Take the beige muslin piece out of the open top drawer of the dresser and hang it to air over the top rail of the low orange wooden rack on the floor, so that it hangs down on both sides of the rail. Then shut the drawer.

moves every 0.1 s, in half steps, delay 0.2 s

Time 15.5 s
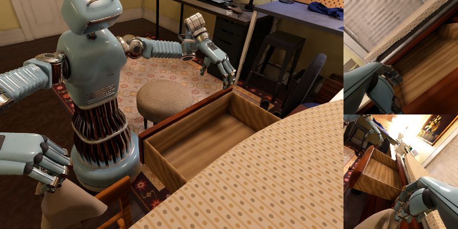C540 R442597315500600500596500529000t515581626i524592627m506593627r489590622l472593606e392585363 L551620453500600501433500574108t516477626i525345627m507345627r489344622l472344603e530630538

hold
hold
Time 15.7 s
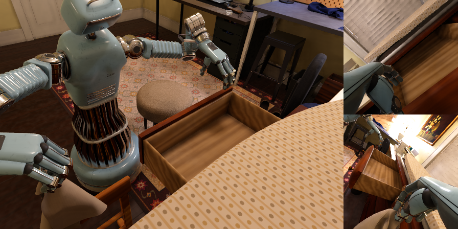C540 R442597315500600500596500529000t515581626i524592627m506593627r489590622l472593606e392585363 L551620453500600501433500574108t516477626i525345627m507345627r489344622l472344603e530630538

hold
hold
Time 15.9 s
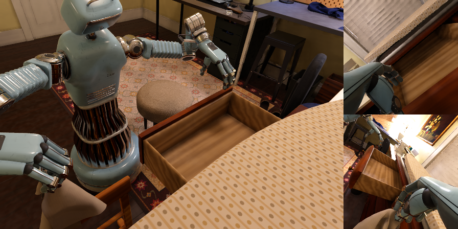C540 R442597315500600500596500529000t515581626i524592627m506593627r489590622l472593606e392585363 L551620453500600501433500574108t516477626i525345627m507345627r489344622l472344603e530630538

hold
hold
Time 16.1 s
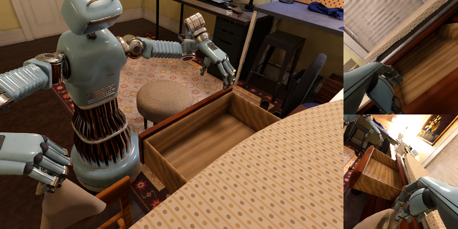C540 R442597315500600500596500529000t515581626i524592627m506593627r489590622l472593606e392585363 L551620453500600501433500574108t516477626i525345627m507345627r489344622l472344603e530630538

hold
hold
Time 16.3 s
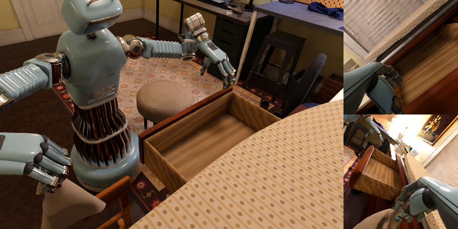C540 R442597315500600500596500529000t515581626i524592627m506593627r489590622l472593606e392585363 L551620453500600501433500574108t516477626i525345627m507345627r489344622l472344603e530630538

hold
R501528507500502500500
R501556507e455544495
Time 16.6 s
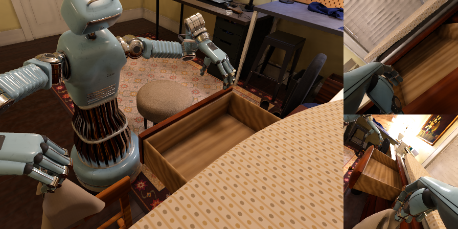C540 R442597315500600500596500529000t515581626i524592627m506593627r489590622l472593606e392585363 L551620453500600501433500574108t516477626i525345627m507345627r489344622l472344603e530630538

R500582506
R500598506499502499500
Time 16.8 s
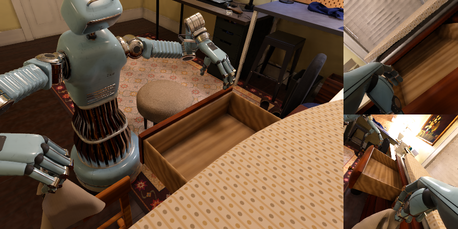C540 R442599315500600500596500528000t515581626i524592627m506593627r489590622l472593606e390587363 L552620453500600501433500574108t516477626i525345627m507345627r489344622l472344603e530630538

R500606506
R495606510
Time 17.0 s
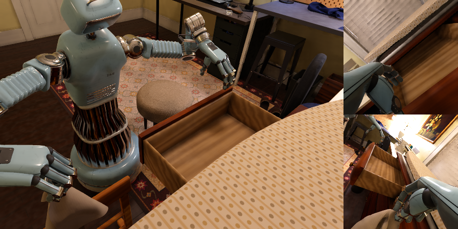C540 R442608315499600500596501528000t515581626i524592627m506593627r489590622l472593606e384593362 L551620453500600501433500574108t516477626i525345627m507345627r489344622l472344603e530630538

R492604515
R488602519e448548515
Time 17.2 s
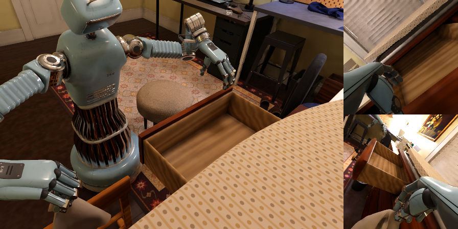C540 R442620315500600500596500527000t515581626i524592627m506593627r489590622l472593606e378601362 L551620453500600501433500574108t516477626i525345627m507345627r489344622l472344603e530630538

R482600525e445536517
R478598529
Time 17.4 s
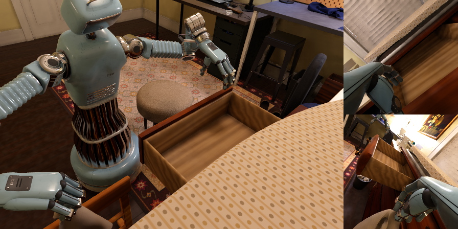C540 R441631316500600499596500527000t515581626i524592627m506593627r489590622l472593606e372607363 L551620453500600501433500574108t516477626i525345627m507345627r489344622l472344603e530630538

R476598530
R475598531
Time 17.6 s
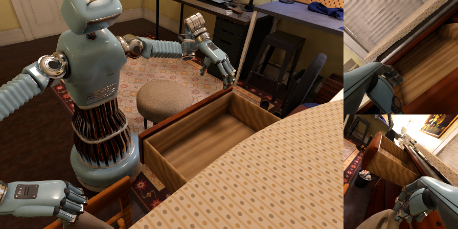C540 R439642318500600499596500527000t515581626i524592627m506593627r489590622l472593606e366610365 L551620453500600501433500574108t516477626i525345627m507345627r489344622l472344603e530630538

R473592536
R467584544
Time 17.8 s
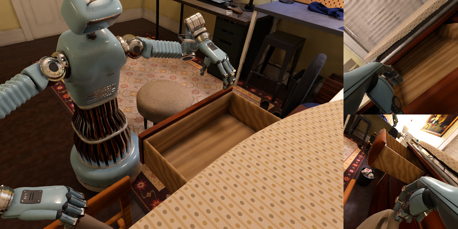C540 R437653321500600499596500527000t515581626i524592627m506593627r489590622l472593606e360613368 L551620453500600501433500574108t516477626i525345627m507345627r489344622l472344603e530630538

R457566553
R446548563e437482541
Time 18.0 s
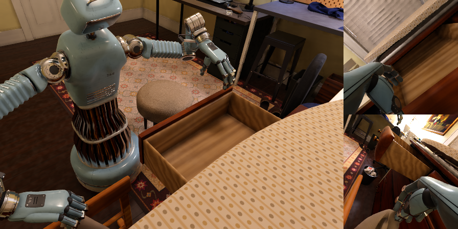C540 R434664325500600500596500527000t515581626i524592627m506593627r489590622l472593606e355616370 L551620453500600501433500574108t516477626i525345627m507345627r489344622l472344603e530630538

R443534568
R446528568e444482543
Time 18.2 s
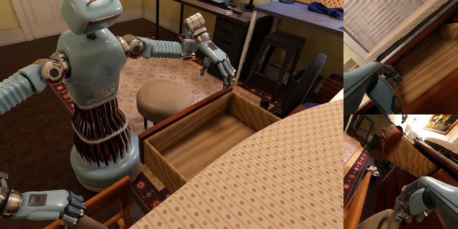C540 R429672330500600499596500527000t515581626i524592627m506593627r489590622l472593606e348616374 L551620453500600501433500574108t516477626i525345627m507345627r489344622l472344603e530630538

R446530566e444514549
R445536564e447528549
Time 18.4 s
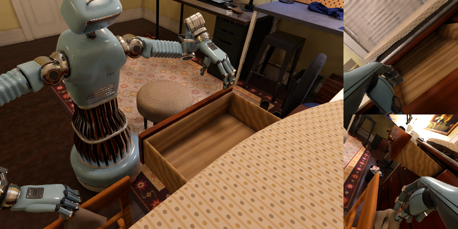C540 R422675338501600499596500527000t515581626i524592627m506593627r489590622l472593606e341610379 L551620453500600501433500574108t516477626i525345627m507345627r489344622l472344603e529629538

R444540563e450532552
R449550557e458534546 L501504501
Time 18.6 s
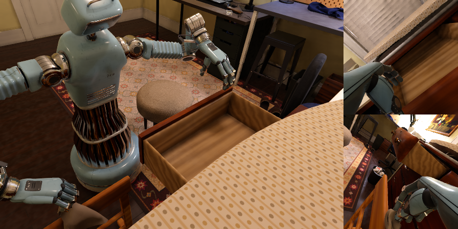C540 R417679345501600499596500527000t515581626i524592627m506593627r489590622l472593606e335609384 L552621453500600501433499574108t516477626i525345627m507345627r489344622l472344603e530630538

R460556548e472536534
R470564536
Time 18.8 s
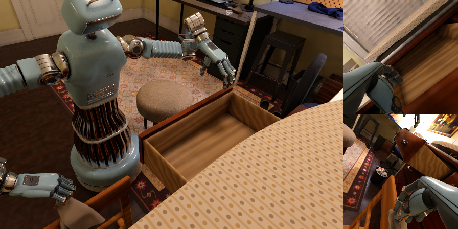C540 R411683351501600499596500527000t515581626i524592627m506593627r489590622l472593606e330610390 L551620453500600501433500574108t516477626i525345627m507345627r489344622l472344603e530630538

R485568519
R495566510
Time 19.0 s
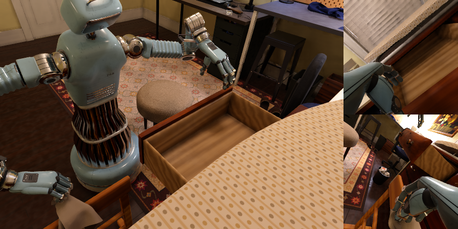C540 R406689357501600499596499527000t515581626i524592627m506593627r489590622l472593606e326613394 L551620453500600501433500574108t516477626i525345627m507345627r489344622l472344603e530630538

R503556503
R503542500
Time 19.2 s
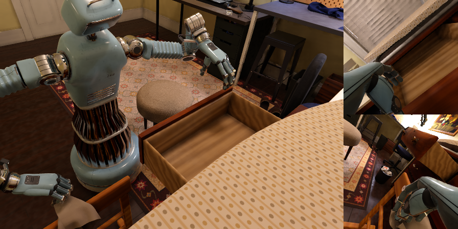C540 R404697359501600499596499527000t515581626i524592627m506593627r489590622l472593606e326617395 L551620453500600501433500574108t516477626i525345627m507345627r489344622l472344603e530630537

R501524501
hold
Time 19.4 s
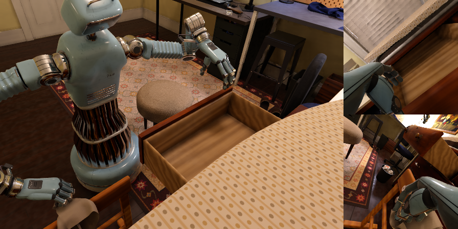C540 R404703359501600500596500527000t515581626i524592627m506593627r489590622l472593606e327622395 L551620453500600501433500574108t516477626i525345627m507345627r489344622l472344603e530630537

hold
hold
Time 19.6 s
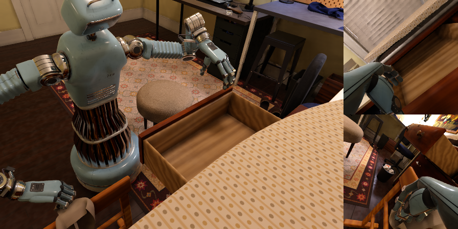C540 R404706359501600500596500527000t515581626i524592627m506593627r489590622l472593606e327625395 L551620453500600501433500574108t516477626i525345627m507345627r489344622l472344603e530630538

hold
hold
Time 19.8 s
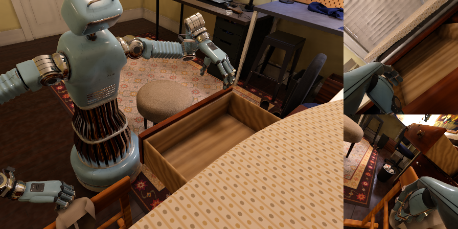C540 R404706359500600500596500527000t515581626i524592627m506593627r489590622l472593606e327625395 L551620453500600501433500574108t516477626i525345627m507345627r489344622l472344603e530630538

R500498500
hold
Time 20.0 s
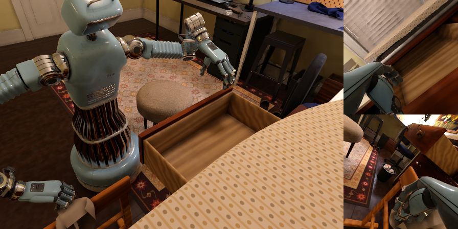C540 R404706359500600500596500527000t515581626i524592627m506593627r489590622l472593606e327625395 L551620453500600501433500574108t516477626i525345627m507345627r489344622l472344603e530630538

R500500500
hold
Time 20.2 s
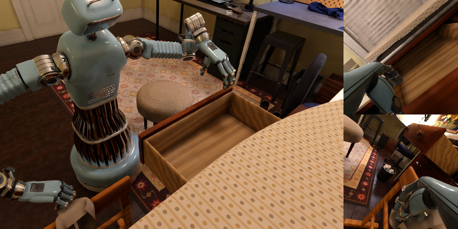C540 R404706359500600500596500527000t515581626i524592627m506593627r489590622l472593606e327625395 L551620453500600501433500574108t516477626i525345627m507345627r489344622l472344603e530630538

hold
hold
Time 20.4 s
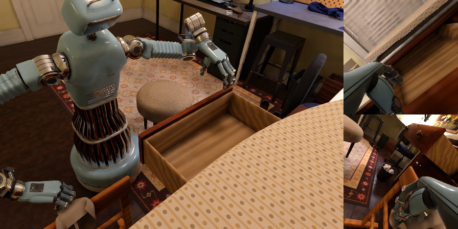C540 R404706358500600500596500527000t515581626i524592627m506593627r489590622l472593606e327625395 L551620453500600501433500574108t516477626i525345627m507345627r489344622l472344603e530630537

hold
Rt502513495i499493498m500495498r500502500l500501500 L493510510496506498500
R500498503t501500500i501505501m501507501r500512502l499512502 L481520518492514497500
R500498506t501483503i501519502m501517501r500527501l498522503 L471528524487520495500
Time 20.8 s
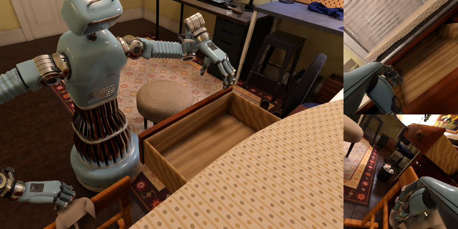C540 R404706358500600500596500527000t515581626i524592627m506593627r489590622l472593606e327625395 L551620453501600500433500574108t516477626i525345627m507345627r489344622l472344603e530630537

Rt501475502i501525501m500524500r500532500l500530500 L465532530485526492500
R498500504t501478502i499520501 L463534534485528492500
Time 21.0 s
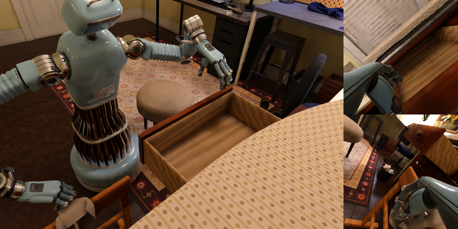C540 R404706358500600500596500527000t515581626i525595627m506596628r489597624l471600608e327625395 L548623455502600496438505578108t516477626i525345627m507345627r489344622l472344603e528636539

R495496507t500486500i499516499m500514499r500511498l502513497 L462536535485526492500
R490488512t500493500m500509499l501505498e494496508 L463538534483526494500
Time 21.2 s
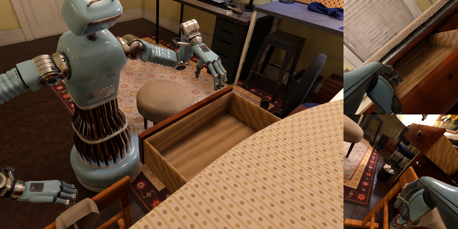C540 R404706359500600500596500527033t516564628i525613629m507613628r489619624l471620608e327625395 L544626459505599489446512584108t516477626i525345627m507345627r489344622l472344603e522646540

R481482518t500498499 L463540531483526494500
R472472523t500501498l500501500 L465542527483524494500
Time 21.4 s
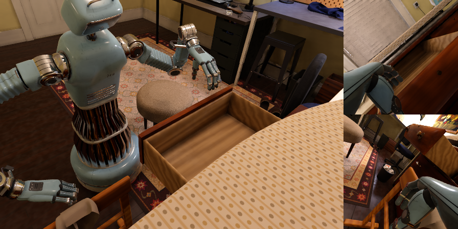C540 R403705360500600500596500527050t516554631i524621628m507620628r489625623l472626607e326624396 L540630462508598482455519587108t516477626i525345627m507345627r489344622l472344603e514656542

R465466527t500500499 L468548521480524494500
R462462530 L472554514478522493500
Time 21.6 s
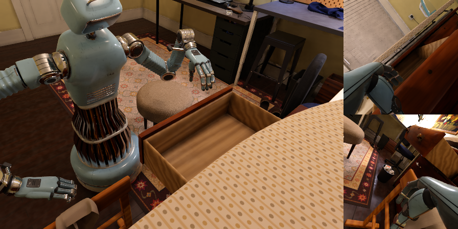C540 R400703362500600500596500527055t516553629i524624628m507624627r489625622l472628606e325621397 L536634465509596475464527590108t516477626i525345627m507345627r489344622l472344603e504665542

R462464530 L476560506476518495500
R469470526 L479564498476516495500
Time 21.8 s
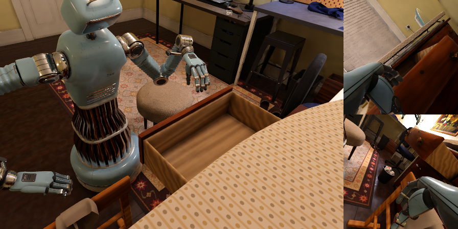C540 R396698364500600499596500527055t516553628i524625628m507624627r489625622l472628606e322617400 L532639466509594466474535590108t516477626i525345627m507345627r489344622l472344603e493673541

R478478520e488498522 L482568492475514496500
R488488511e495502510 L484570488472512496500e404528461
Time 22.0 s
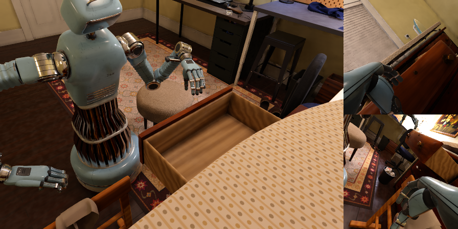C540 R392694367501600499596500527055t516553628i524625628m507624627r489625622l472628606e319614405 L529646466509589456481545587108t516477626i525345627m507345627r489344622l472344603e482679537

L485568487473510495500e414512484
L489558491479508498500e434502499
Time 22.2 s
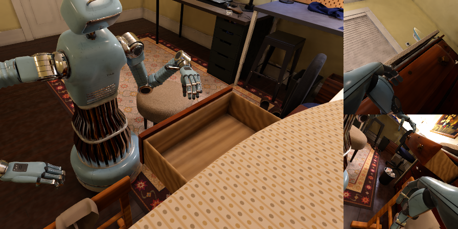C540 R390692369501600499596500527055t516553628i524625628m507624627r489625622l472628606e317612408 L527653464508584446486555583108t516477626i525345627m507345627r489344622l472344603e471684532

L493544495485506498500e456498502
L496526498492504500500e473498500
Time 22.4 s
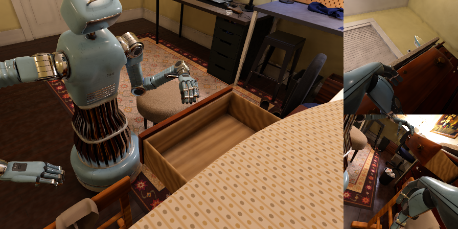C540 R390692369501600500596500527055t516553628i524625628m507624627r489625622l472628606e317611409 L525659462508578438490563577108t516477626i525345627m507345627r489344622l472344603e462685530

L500512500
hold
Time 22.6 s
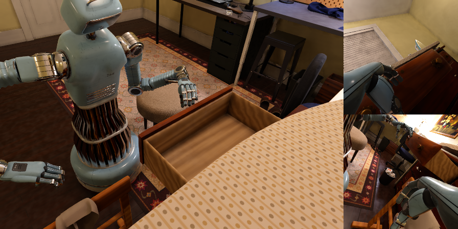C540 R390692369500600500596500527055t516553628i524625628m507624627r489625622l472628606e317611409 L524663461507574433492567574108t516477626i525345627m507345627r489344622l472344603e458685530

hold
hold
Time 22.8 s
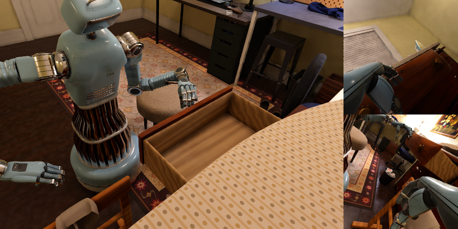C540 R390692369500600500596500527055t516553628i524625628m507624627r489625622l472628606e317611408 L524663461507574433492567573108t516477626i525345627m507345627r489344622l472344603e457685531

hold
L503506503
L504508504
hold
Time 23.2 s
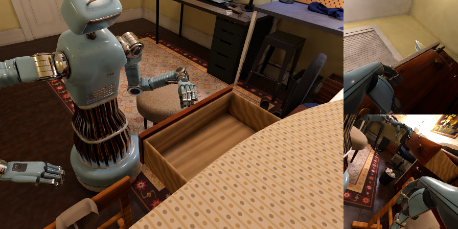C540 R390692369500600500596500527055t516553628i524625628m507624627r489625622l472628606e317611408 L524663461507574433492567574108t516477626i525345627m507345627r489344622l472344603e457685531

hold
L512504489500498500500e496498504
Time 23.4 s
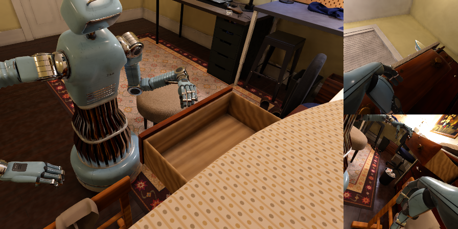C540 R390692369500600500596500527055t516553628i524625628m507624627r489625622l472628606e317611408 L524664461507574433492567574108t516477626i525345627m507345627r489344622l472344603e457685531

L522504474499496499500e505496512
L532506457499494499500e514496512
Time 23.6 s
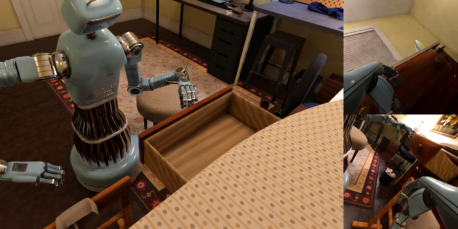C540 R390692369500600500596500527055t516553628i524625628m507624627r489625622l472628606e317611408 L524664462507574433492567574108t516477626i525345627m507345627r489344622l472344603e457685531

L542506445496492498500e524496508
L550508433494488500500e529502496
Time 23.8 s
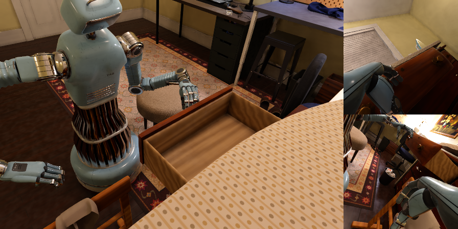C540 R390692369500600500596500527055t516553628i524625628m507624627r489625622l472628606e317611408 L527664459508574433491567573108t516477626i525345627m507345627r489344622l472344603e459684532

L554510426493484498500r498497500e532504487
L557510423493484498500r497496499e530510467
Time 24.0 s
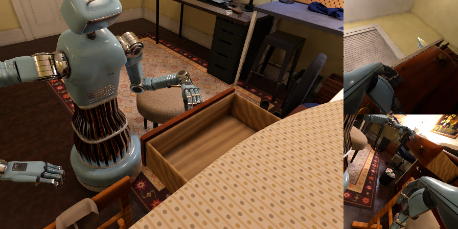C540 R390692369500600500596500527055t516553628i524625628m507624627r489625622l472628606e317611408 L531664453511573432490569572108t516477626i525345627m507345627r490347623l472344603e463684534

L557510423493484498500
L556510425493484498500r497495499
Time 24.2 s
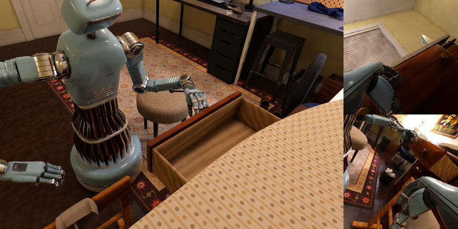C540 R390692369500600500596500527055t516553628i524625628m507624627r489625622l472628606e317611409 L537664445515571431486571569108t516477626i525345627m507345627r490347623l472344603e467684533

R503500503 L557510429494484497500r497495499e532506455
L558510427494484497500r497494499e533502453
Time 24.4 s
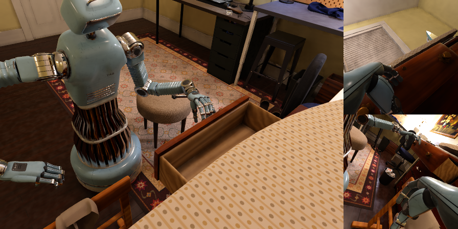C540 R389692369500600500596500527055t516553628i524625628m507624627r489625622l472628606e317611409 L543664436519568429483573566108t516477626i525345627m507345627r490347623l472344603e471686526

L558512427493484498500
L557512426494484500500r497494498e527502437
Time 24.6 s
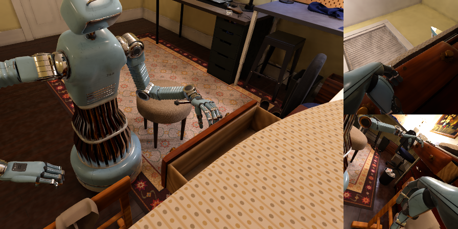C540 R389692369500600500596500527055t516553628i524625628m507624627r489625622l472628606e317611409 L549665427524566429480575563108t516477626i525345627m507345627r489346623l472344603e475686521

L556512425494484500500e532498443
L557512426493484498500e528496433
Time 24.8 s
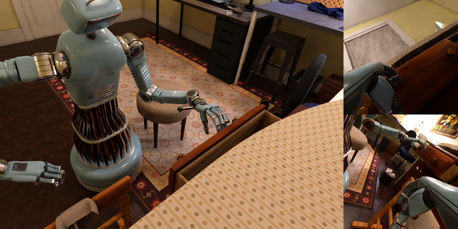C540 R390692369500600500596500527055t516553628i524625628m507624627r489625622l472628606e317611409 L554665421528564428478577560108t516477626i525345627m507345627r489345623l472344603e478686514

L555512427494484497500e530492435
L548512440496486498500e525490444
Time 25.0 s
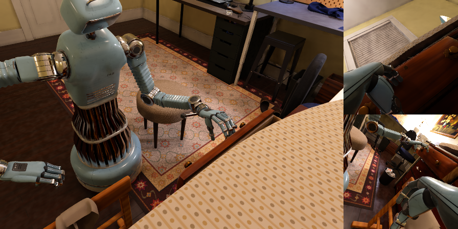C540 R390692369500600500596500527055t516553628i524625628m507624627r489625622l472628606e317611408 L562665411533561429475579556108t516477626i525345627m507345627r488343622l472344603e483686508

L539512454497490500500e519490456
L531512466r499498500e521488473
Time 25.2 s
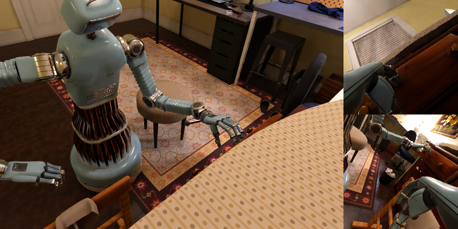C540 R390692369500600500596500527055t516553628i524625628m507624627r489625622l472628606e317611408 L568666403539559429473581552108t516477626i525345627m507345627r488343622l472344603e486685500

L525512474501498501500e521490481
L521510481r500499500
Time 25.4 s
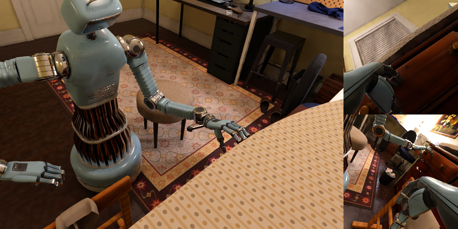C540 R390692369500600500596500527055t516553628i524625628m507624627r489625622l472628606e317611409 L572666397542557429471582549108t516477626i525345627m507345627r487342622l472344603e488684495

L519510485r501500500
L516510488
